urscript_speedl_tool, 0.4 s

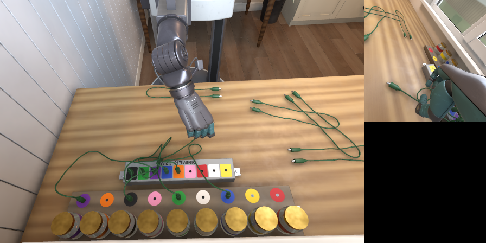R 21 521 316, -7 100 -1, 62 4 -78, 7, tips 17 29 104, 18 66 105, 6 36 87, -9 31 79, -18 32 70. Base. Camera 582, -4 83 56, 100 5 0

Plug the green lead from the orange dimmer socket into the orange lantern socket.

speedl(in_tool([0.055, -0.039, 0.032, -0.05, 0.66, -0.14]), a=5)
rq_move(236)
set_thumb([0.000, 0.000, 0.000])
set_index([0.000, 0.000, 0.000])
set_middle([0.000, 0.000, 0.000])
set_ring([0.000, 0.000, 0.000])
set_little([0.000, 0.000, 0.000])
set_base([0.000, 0.000, 0.000])
